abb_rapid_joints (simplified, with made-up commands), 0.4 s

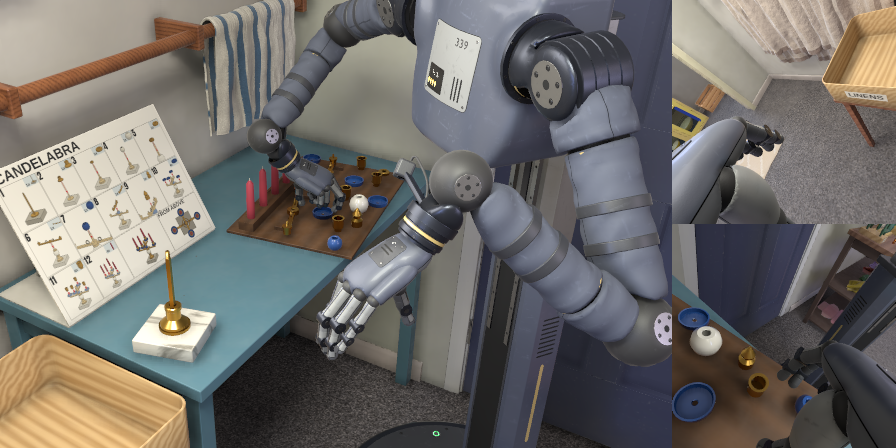R joints -15 70 -30 103 80 -87 -121, 154 -434 94, -16 -24 -96, -83 56 0, 62, tips 15 9 125, 23 85 126, 6 85 125, -10 40 66, -21 39 60. L joints -5 35 5 144 29 -98 25, 386 278 312, 0 0 -100, -100 0 0, 96, tips 15 12 123, 21 -106 124, 4 -106 125, -13 -107 122, -28 -104 102. Torso joints 848. Base. Camera 735 935 882, -36 -79 -49, -91 40 3
T_ROB_R: MoveAbsJ [-15.2,70.4,-29.6,103.1,79.5,-86.9,-121.3], v10, fine, tool0;
T_ROB_R: g_MoveTo 61.7;
T_ROB_R: Set_thumb [15.0,8.7,124.5];
T_ROB_R: Set_index [23.5,85.3,125.6];
T_ROB_R: Set_middle [6.1,85.4,125.2];
T_ROB_R: Set_ring [-9.9,40.2,66.2];
T_ROB_R: Set_little [-21.3,39.0,59.7];
T_ROB_L: MoveAbsJ [-4.5,34.7,5.3,143.8,29.5,-97.6,24.7], v10, fine, tool0;
T_ROB_L: g_MoveTo 96.0;
T_ROB_L: Set_thumb [15.0,12.0,123.1];
T_ROB_L: Set_index [21.1,-105.7,124.2];
T_ROB_L: Set_middle [4.0,-106.2,125.3];
T_ROB_L: Set_ring [-12.6,-106.9,121.5];
T_ROB_L: Set_little [-28.2,-104.4,102.2];
Set_torso [847.9];
Set_base [0.0,0.0,0.0];

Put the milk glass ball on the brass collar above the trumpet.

T_ROB_R: MoveAbsJ [-35.5,85.2,-33.8,107.9,76.9,-63.7,-129.5], v400, fine, tool0;
T_ROB_R: g_MoveTo 62.0;
T_ROB_R: Set_thumb [15.1,8.6,124.5];
T_ROB_R: Set_index [23.5,85.7,125.6];
T_ROB_R: Set_middle [6.1,85.6,125.2];
T_ROB_R: Set_ring [-9.8,40.2,66.6];
T_ROB_R: Set_little [-21.0,39.0,60.2];
T_ROB_L: MoveAbsJ [-4.5,34.7,5.3,143.8,29.4,-97.6,24.7], v10, fine, tool0;
